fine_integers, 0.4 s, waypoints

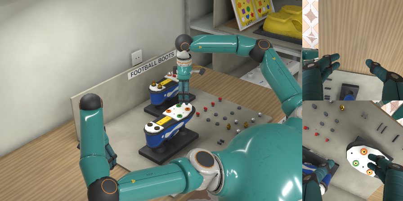R 534 -17 198, 0 0 -100, -77 64 0, 81, tips 0 -53 146, 12 45 147, -12 44 146. L 349 458 177, 0 -1 -100, 91 41 0, 62, tips 0 40 145, 12 -39 146, -12 -39 147. Base. Camera -741 850 1076, 76 -42 -50, -51 -86 -5
53387,-1685,19769,-13402,28400,-26,8059,0,-5331,14570,1151,4486,14668,-1152,4391,14645,34908,45765,17697,17074,26261,-112,6230,0,4039,14510,1152,-3908,14636,-1151,-3894,14660,0,0,0

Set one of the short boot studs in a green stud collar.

51812,-6584,18196,-23171,21272,-73,4973,0,-3944,14576,1152,2580,14677,-1152,2510,14653,34924,45756,17695,17075,26264,-107,6283,0,4065,14511,1151,-3944,14639,-1152,-3930,14663,21,-18,-1
